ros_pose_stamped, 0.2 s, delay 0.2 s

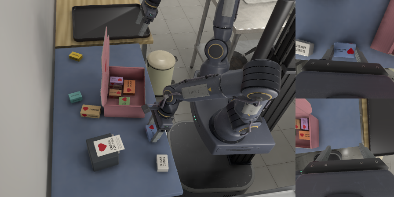R 428 -319 173, 34 3 -94, 9 -100 0, 91. L 395 186 22, 28 5 -96, 17 -99 0, 64. Base. Camera 523 818 926, -10 -66 -74, -99 7 7
right_pose: {position: {x: 0.4277, y: -0.3190, z: 0.1733}, orientation: {x: -0.984, y: -0.044, z: -0.174, w: 0.008}}
right_gripper: {position: 0.0911}
left_pose: {position: {x: 0.3949, y: 0.1865, z: 0.0225}, orientation: {x: -0.986, y: -0.083, z: -0.145, w: 0.012}}
left_gripper: {position: 0.0640}
base: {forward: 0.0000, left: 0.0000, turn_left: 0.000}

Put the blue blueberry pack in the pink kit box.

right_pose: {position: {x: 0.4275, y: -0.3191, z: 0.1734}, orientation: {x: -0.984, y: -0.044, z: -0.174, w: 0.008}}
left_pose: {position: {x: 0.3875, y: 0.1689, z: 0.0829}, orientation: {x: -0.986, y: -0.083, z: -0.145, w: 0.012}}
left_gripper: {position: 0.0620}
